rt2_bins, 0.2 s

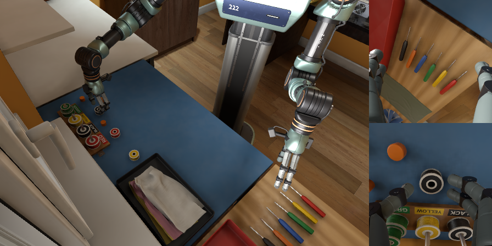R 439 -519 39, 8 -2 -100, 31 95 0, 48, tips 0 -33 146, 12 32 146, -12 32 146. L 534 235 165, 40 0 -92, -92 0 -40, 126, tips 0 75 145, 12 -74 147, -12 -74 147. Base. Camera 1006 56 837, -61 -19 -77, -36 93 5

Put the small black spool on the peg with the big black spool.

0 128 128 120 128 128 128 158 128 128 128 128 128 128 128 128 128 128 128 128 128 128 128 0 128 128 128 128 128 128 128 128 128 128 128 128
